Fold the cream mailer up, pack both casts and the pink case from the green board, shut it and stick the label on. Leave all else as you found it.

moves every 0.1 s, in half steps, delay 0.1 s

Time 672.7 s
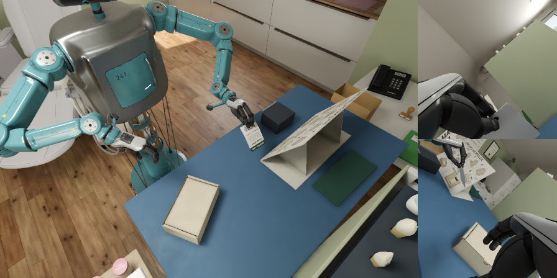C551 R424682369521597493593478471058t515510624i521583626m505583625e317639358 L521681404545557431469582548000t515460624i521450625m503449625e497644511

B503429488
B504431488
B504433489
B503436490
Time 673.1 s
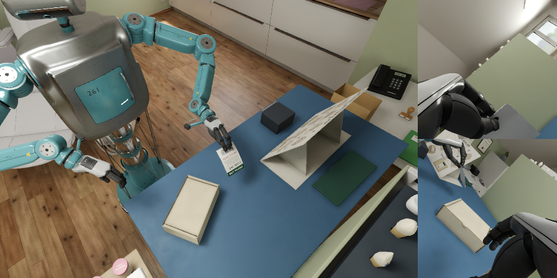C551 R399682345521597493592478468058t515510624i521583626m505583625e292639338 L498681376542557430471582549000t515460624i521450625m503449625e478644485

B503440490
B503444491
B503450492
B502456493
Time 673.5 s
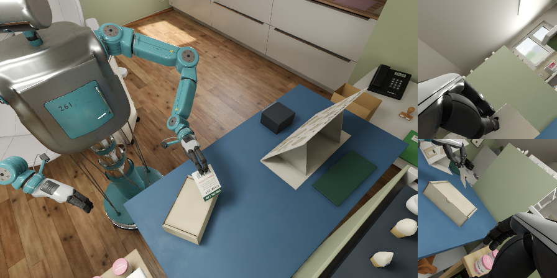C551 R378682325521597492591478465058t515510624i521583626m505583625e271639322 L477681354540557429472582550000t515460624i521450625m503449625e461644464

B502463493
B502470495
B501478496
B501485498
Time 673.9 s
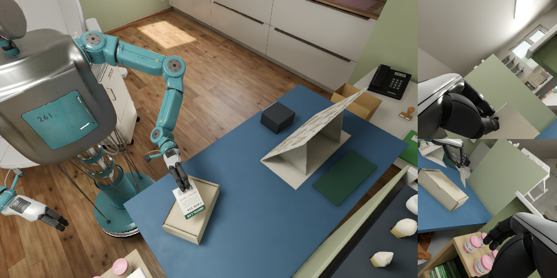C551 R365682314521597492590478463058t515510624i521583626m505583625e260639314 L464681341539557428473582551000t515460624i521450625m503449625e451644453

hold
hold
hold
hold
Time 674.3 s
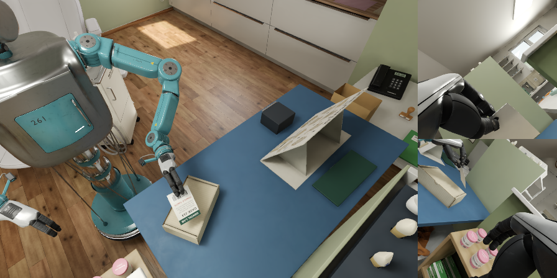C551 R363682312521597492590478463058t515510624i521583626m505583625e259639313 L463681339539557428473582551000t515460624i521450625m503449625e451644451

hold
L498500496500484500500i499515493
L498500496500470500500
L493502495500462500500i500514494
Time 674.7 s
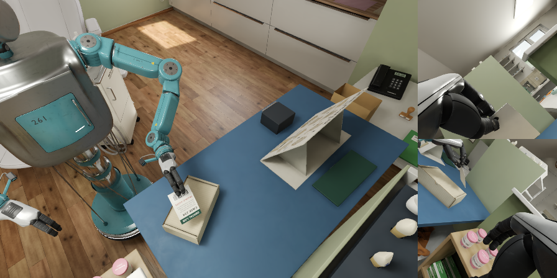C551 R363682313521597492590478463058t515510624i521583626m505583625e259639312 L463681339544557431469582548000t514460624i518450625m503450625e450646449

L493502495500462500500i503513495
L495500493500460500500e479522446
L495500495502460500500i500514494
L495500493502462498500
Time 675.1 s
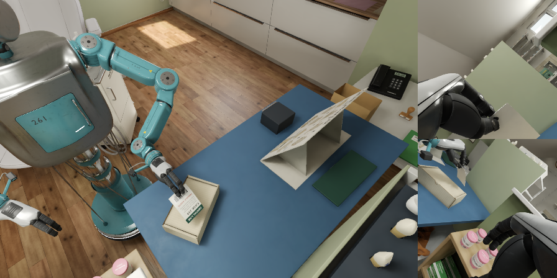C551 R363682312521597492590478463058t515510624i521583626m505583625e259639312 L463681338561557445457582538000t515460624i521450625m503450625e445651438

L495502495500462498500
L495500493500462500500
L497500494500464500500
L498500496500476500500
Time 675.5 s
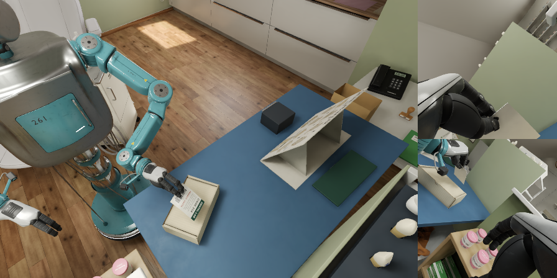C551 R363682312521597491590478463058t515510624i521583626m505583625e259639312 L462681338573557464448582525000t515460624i521450625m503450625e438656427

hold
L500500500
hold
L502504498
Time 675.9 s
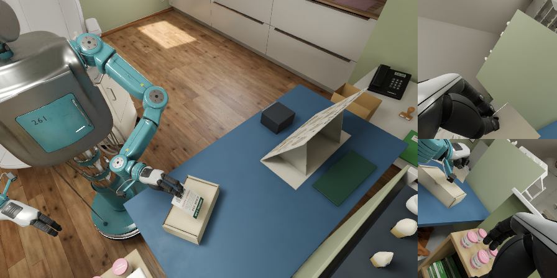C551 R363682313521597492590478463058t515510624i521583626m505583625e259639312 L462681338576557470447582521000t515460624i521450625m503450625e436657425

L507520495
L515536494e491506493
L517544494i499515493e489508491
L513542494
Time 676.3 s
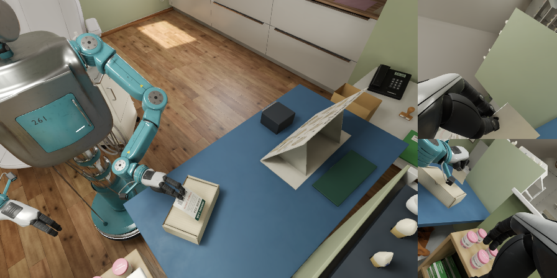C551 R363682312521597492590478463058t515510624i521583626m505583625e259639312 L464686337576557470447582521000t515460624i521450625m503450625e435658423

L504540498
L496532502i502513494
L489530505
L483526506
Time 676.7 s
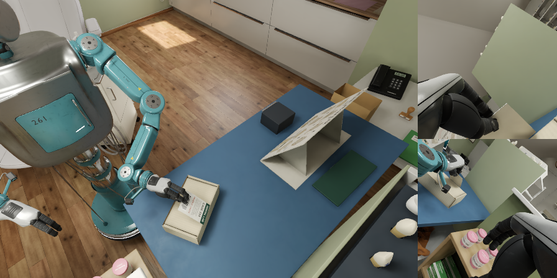C551 R363682312521597492590478463058t515510624i521583626m505583625e259639312 L465694336576557469447582521000t514460624i517450625m503450625e432661423

L481524506
L481526508
L483526508
L483526508
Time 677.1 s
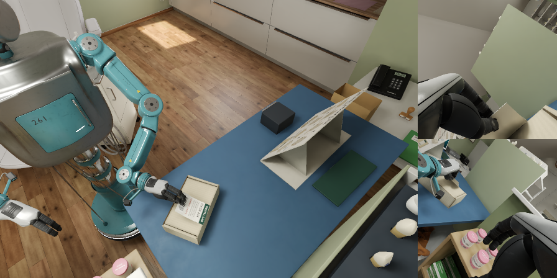C551 R363682312521597492590478463058t515510624i521583626m505583625e259639312 L461699338576557469447582521000t514460624i517450625m503450625e429664423

L485528506
L487526506
L492518503
hold
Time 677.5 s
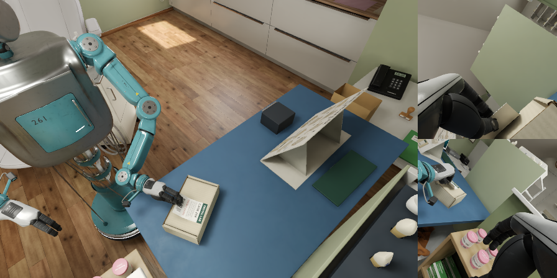C551 R363682312521597492590478463058t515510624i521583626m505583625e259639312 L458705339576557469447582521000t514460624i517450625m503450625e426667423

hold
hold
L504496498506500513500t501490497i502508497m501503499e516486502
L510494497511500527500t501500500i500501500m500501500
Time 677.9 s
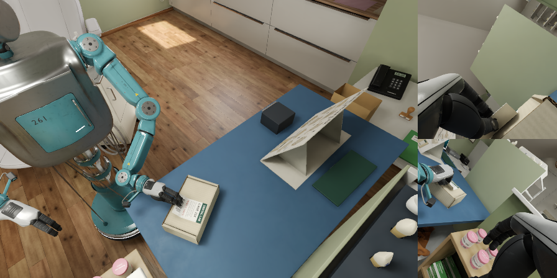C551 R363682312521597492590478463058t515510624i521583626m505583625e259639312 L458705339576558470446581522000t514460624i517450625m503450625e427666423

L512492497514500533500t500501500i499499500m500499500
L511494495514500533500t500501500i499498500m500498500
L511494495514500533500t500502500i499497500m500497500
L511494495512500533500t500503500i499496500m500496500
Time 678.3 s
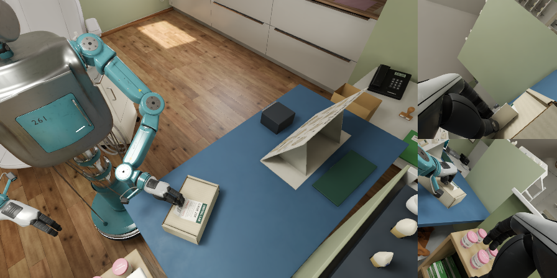C551 R363682312521597492590478463058t515510624i521583626m505583625e259639312 L460705339560576476429564529000t514462625i517448625m503448626e433662425

L513496494512500533500t501509499i500488501m500492500
L513500494514500533500t501516499i501486501m500487500
L513502494514500533500t502524499i501485500m500484500e515474494
L515502494514500533500t503528498i503484499m500482500
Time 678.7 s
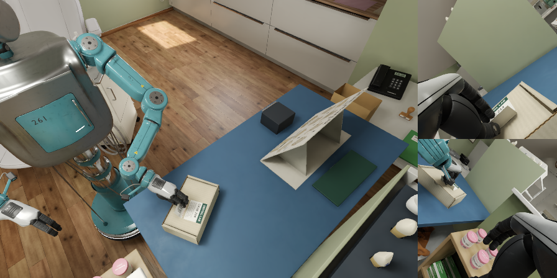C551 R363682312521597492590478463058t515510624i521583626m505583625e259639312 L461705338540590484416543534021t514472624i517436626m503438626e436657425

L513500494514500533500t503530497i503482499m501482500
L512502497512500533500t502529496i503481500m501483500
L511504495512500533500t501520496m501486499
L513506494514500533500t503512498i501493500m500492500
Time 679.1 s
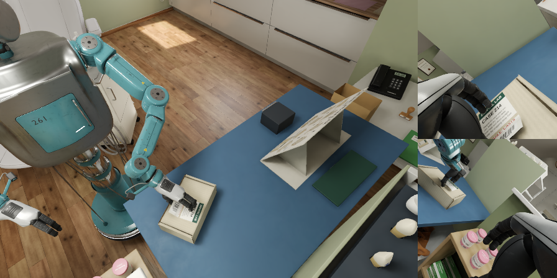C551 R363682312521597492590478463058t515510624i521583626m505583625e259639312 L463706337517598493409519537076t517507621i520414625m504416626e437653422

L513506494514500533500t502504500m500496500
L511506495512500531500t501500501
L506506497509500525500t498496501
L502506500506500517500t498493501
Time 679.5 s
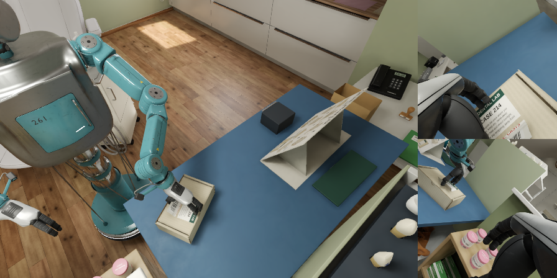C551 R363682313521597491590478463058t515510624i521583626m505583625e259639312 L465707336495600502407494537087t518513620i521410625m504411625e436650417

L496510500t498488503i500504500m500502500
L492510503502500504500t498480504i500508500m500504500
L490510503t499478504i500511500m500505500
L491510505i500508500
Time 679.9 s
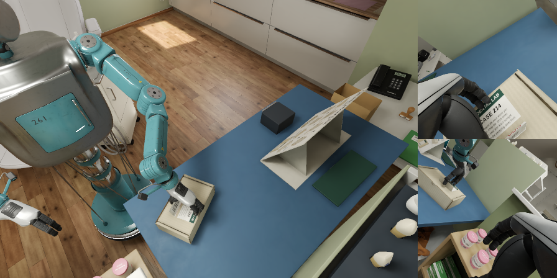C551 R363682313521597492590478463058t515510624i521583626m505583625e259639312 L465706336490599504408489537069t516497624i520413625m504413625e436649416

L491510507t500494500i500502500m500501500
L493508507t500500499i500497500m500499500
L493508505t500504499i500496500m500498500
L495508505t500505500i501496501m500498501
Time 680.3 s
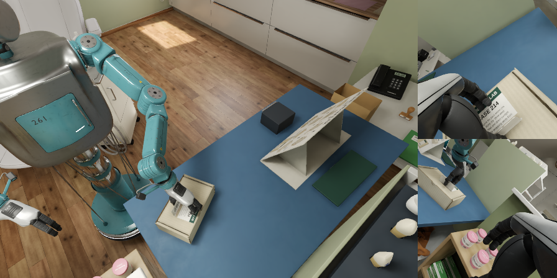C551 R363682313521597492590478463058t515510624i521583626m505583625e259639312 L463707337489599504408489537057t516487625i520417625m504414625e436650417

L496508504t500505500m500498501
Lt500504500i501497501
Lt500503500
Lt500503500i500497500m500499500
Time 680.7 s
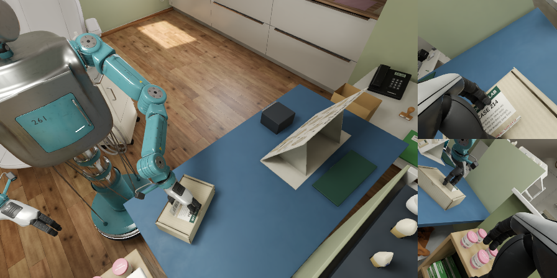C551 R363682313521597491590478463058t515510624i521583626m505583625e259639312 L463706337489599504408489537064t515492625i521414626m504412625e436650417

hold
L498510504t500503500i500495500m500498500
L496508504t500507500i501491500m500494500
L495508505t500511500i501490500m500490500
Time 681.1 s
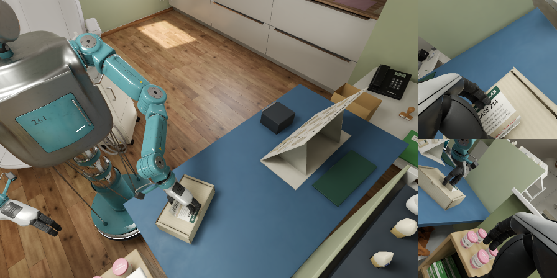C551 R363682313521597492590478463058t515510624i521583626m505583625e259639312 L462706337489599504408489537069t515495625i520413626m504410625e436650418

L495508505t500511499i501488499m500490500
L496510504i501488499m500491500
L497508506i500489498m500492500
L497508506t500501500i500496499m500491500
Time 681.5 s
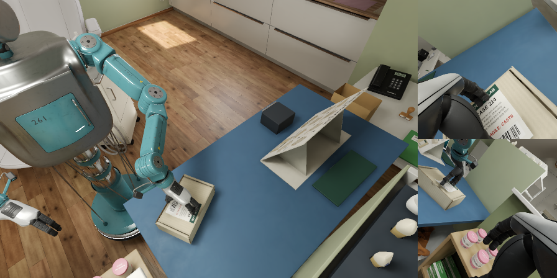C551 R363682313521597492590478463058t515510624i521583626m505583625e259639312 L461706337489599504408489537091t515507624i521399626m504403625e436650418

L496508504i500501500m500492500
L496508504m500492500
hold
Li500501500
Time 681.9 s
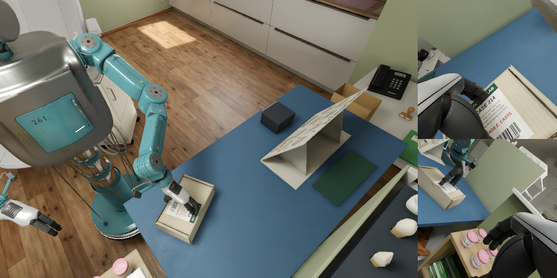C551 R363682313521597492590478463058t515510624i521583626m505583625e259639312 L460706338489599504408489537094t515507624i521398625m504399625e437651419

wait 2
L502498502t500496500i500504500m500501500
L502490502t500491500i500509500m500509500
L504490502500500500500t500488500i500513500m500512500
L504496502500502496500t500489500i500512500m500512500
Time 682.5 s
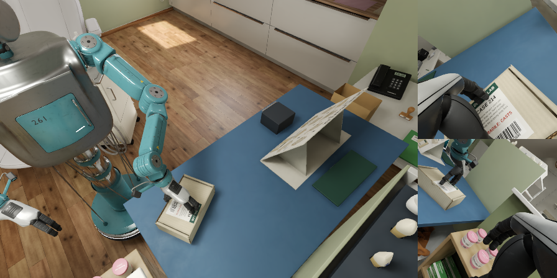C551 R363682312521597492590478463058t515510624i521583626m505583625e259639312 L460705338489599504408488537082t515501625i521406625m504403625e437650419

L504502500499502494500t500488500i500512500m500512500
L504504500498502496500t500488500i500512500m500512500
L504504498498502496500t500489500i500512500m500512500
L504504500498502496500t500490500i500512500m500512500
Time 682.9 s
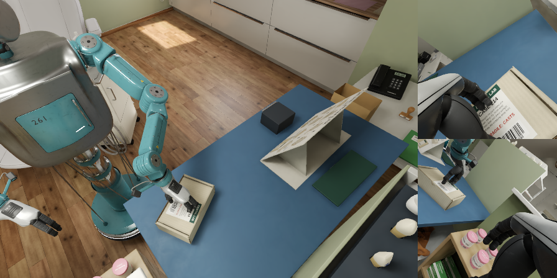C551 R363682312521597492590478463058t515510624i521583626m505583625e259639312 L461705338492600503408491539052t515487625i521421625m504418625e437651420

L502504500499502494500t500491500i500512500m500512500
L504504500t500491500i500512500m500512500
L504506500498500496500t500490500i500508500m500512500e502496502
L504506500498502496500t500489500i500505500m500505500
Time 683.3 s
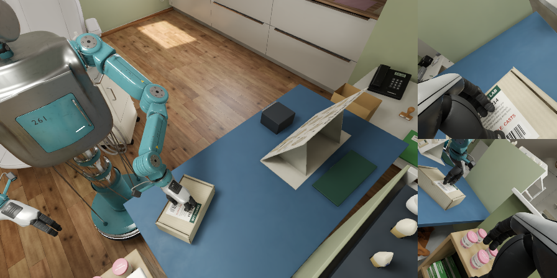C551 R363682312521597492590478463058t515510624i521583626m505583625e259639312 L462706338495600503408494540027t515476625i521436626m504433625e437651420

L504502500497502494500t500496500i500503500m500505500
L502502500t500496500m500503500
Lt500498499i500502499m500502499
L500502500500502498500t501492498i500505498m500502499
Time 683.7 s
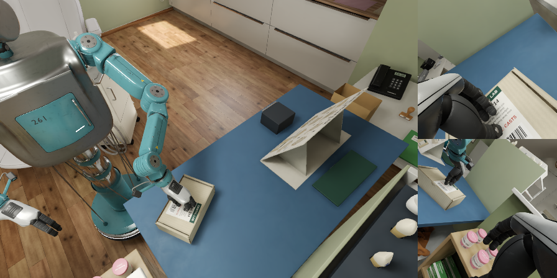C551 R363682312521597492590478463058t515510624i521583626m505583625e259639312 L462707338498600501409498541014t515469625i521440626m504439625e438651421

Lt500498500i500501500m500501500
L500502500500500500500t500496499i500502500m500501500
Lt500494498i500504499m500502499
Lt500501500i500498500m500500501
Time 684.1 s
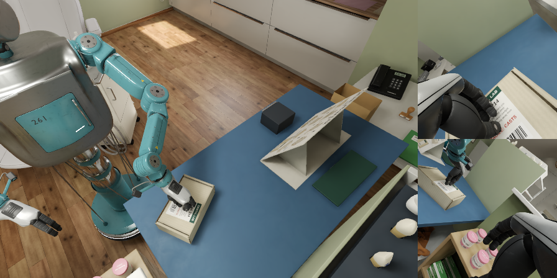C551 R363682312521597492590478463058t515510624i521583626m505583625e259639312 L463707338499600501409498541008t516464624i521442625m504441625e438651421

Li500497501m500499501
hold
hold
hold
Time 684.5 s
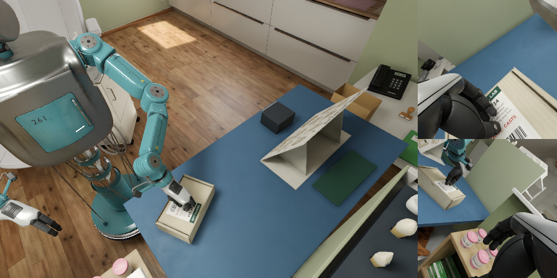C551 R363682312521597492590478463058t515510624i521583626m505583625e259639312 L463707338499600501409498541010t515466624i521440625m504440626e438651421

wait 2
L500506500
L500512500
L500514500
L500514500
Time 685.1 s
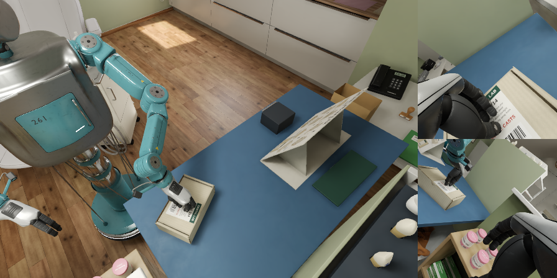C551 R363682313521597492590478463058t515510624i521583626m505583625e259638312 L463708338499600501409499541010t515466624i521441625m504440625e437651421

hold
hold
L502502498500500500500i500497501
hold
hold
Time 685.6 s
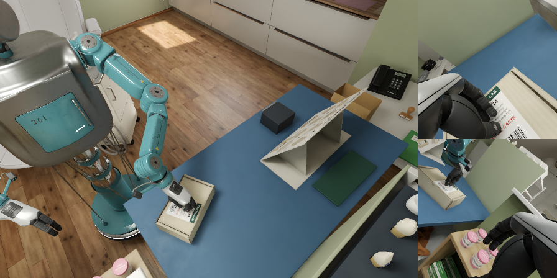C551 R363682312521597492590478463058t515510624i521583626m505583625e259639312 L463708337499600500409499541009t516466624i521442625m504441625e437651420

Li500496501
hold
L500500500
hold
Li501497501
hold
L502502500t500504501i501494501m500497500
L500508502t500509501i500488500m500491500
L496514504t500514500i500480499m500486500
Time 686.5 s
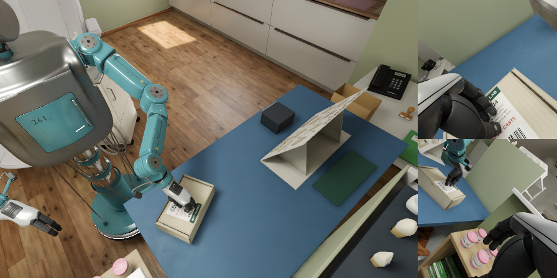C551 R363682312521597492590478463058t515510624i521583626m505583625e259638312 L463708337499600500409499541014t515467624i522439626m504439625e437651421

L498514504502500500500t500517500i500475499m500484500
Lt500519500i500467498m500478500
Lt500519500i499466497m500478501
L502514502t500519500i499466495m500472500
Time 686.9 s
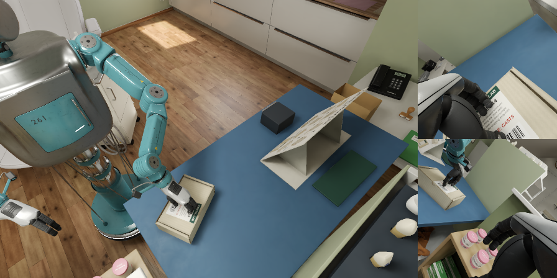C551 R362682313521597491590478463058t515510624i521583626m505583625e259639313 L462708337500600500409500541055t515487625i521413624m504421624e437652421

Lt500515500i499477495m500469498
Li500501502m500467497
L502514504500500502500i501513505m500475497
Li501515505m500486498
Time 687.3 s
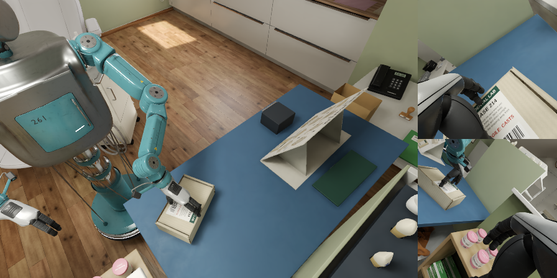C551 R363682313521597492590478463058t515510624i521583626m505583625e259639312 L462709337501600500409501541096t515505625i521390621m504391622e437652421

Li500509503m500501502
Lt499494501i500511503m500513504
L498508502502500500500t499488502i499514504m500517505
Lt500482502i499518504m500516503
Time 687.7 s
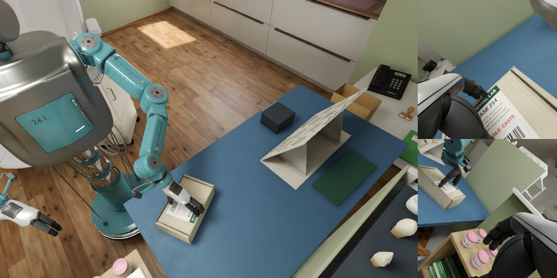C551 R363682312521597492590478463058t515510624i521583626m505583625e259639312 L463709337501600499409501541096t515504625i521396624m504390624e437652421

Lt500486502i499515503
hold
L494516503502500502500t500498500i500505500m500506500
L494516503t500497500
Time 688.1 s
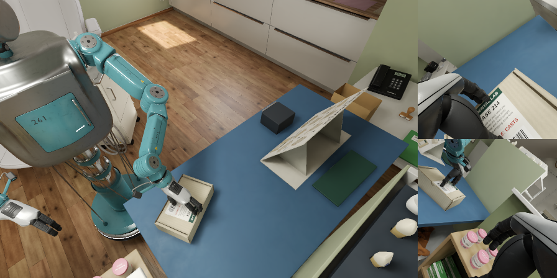C551 R363682313521597492590478463058t515510624i521583626m505583625e259639313 L463708337502600499409502541079t515495626i520405626m504397625e437652421

Li500505501m500505501
Lt500498500i500504501
L494516503500500500500t500501500i500503501m500504501
Lt500503500i500502500m500504501
hold
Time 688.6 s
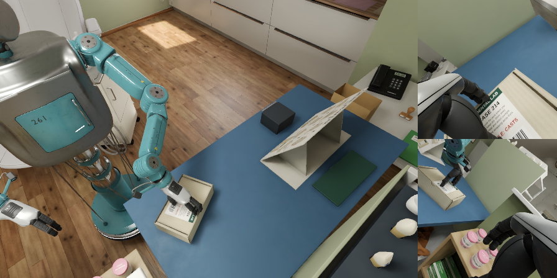C551 R363682313521597492590478463058t515510624i521583626m505583625e259639313 L463708337502600499409503541079t515495626i520405626m504397625e437652421

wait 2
L494518503502502500500
Lt501501500i500503501
hold
L495518505500500500500t500500499
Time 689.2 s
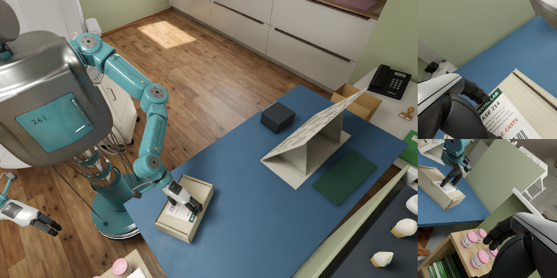C551 R363682313521597492590478463058t515510624i521583626m505583625e259639313 L463708337502600499409503541079t515495627i520405626m504398625e437652421

Lt500498500i500504500m500504500
Lt500497500m500505500
L496518502t500498500
Lt500502499i501500500m500502500
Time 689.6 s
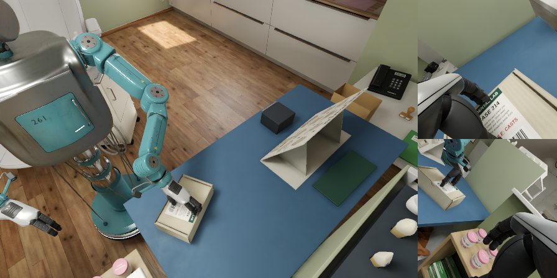C551 R363682313521597491590478463058t515510624i521583626m505583625e259639313 L463708337502600498409503541075t515494626i520407626m504401625e437652422

L496514502t500505499i501498500m500501500
L496510502t501506499
L498508502t500508499i500498499m500499500
L498500502502500500500
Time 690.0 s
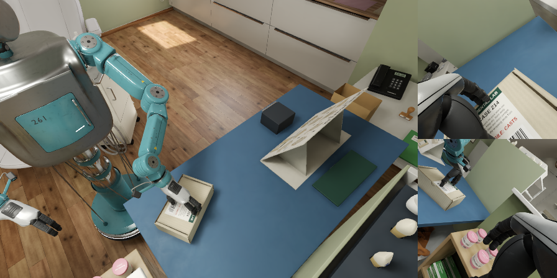C551 R363682313521597492590478463058t515510624i521583626m505583625e259639312 L463708338503600498409503541081t515499625i521406626m504400625e437652422

L494474503m500501500
L489446505
L486432514t500503499i500496500
L484434522
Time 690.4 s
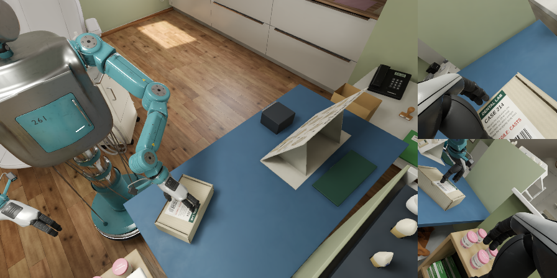C551 R363682312521597492590478463058t515510624i521583626m505583625e259638312 L461699339503600499409503541085t515503625i521404625m504401625e440650424

L490458517
L497484506
hold
L500500500
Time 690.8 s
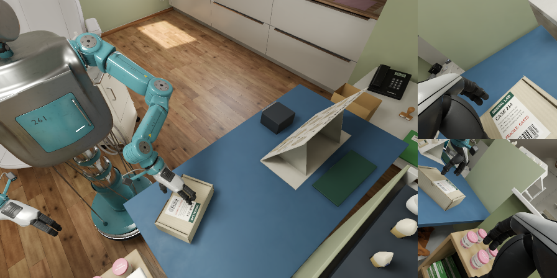C551 R363682312521597492590478463058t515510624i521583626m505583625e259638313 L459694341503600499409503541089t515505624i521401625m504401625e441649426

L494480515
L486454536
L479436547
L478432551500502500500
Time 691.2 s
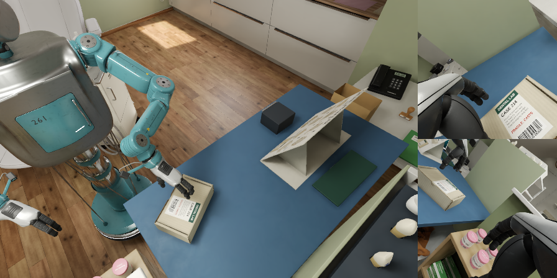C551 R363682312521597492590478463058t515510624i521583626m505583625e259638312 L457686347503600499409503541089t515505624i521401625m504401625e444647430

L480432553
L480434555500500500500
L485452540
hold
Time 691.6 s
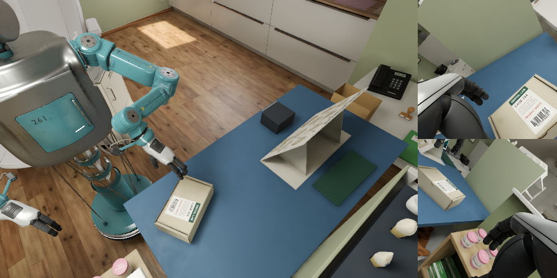C551 R363682313521597492590478463058t515510624i521583626m505583625e259638313 L453673358504600498409504541089t515505624i521401625m504401625e448643438

hold
hold
L500500500
hold
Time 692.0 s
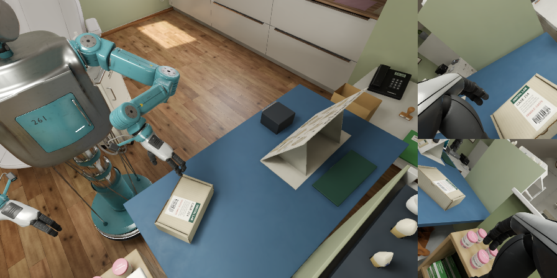C551 R363682312521597492590478463058t515510624i521583626m505583625e259639312 L453672358503600499409504541089t515505624i521401625m504401625e448643437

hold
L500500500
hold
hold
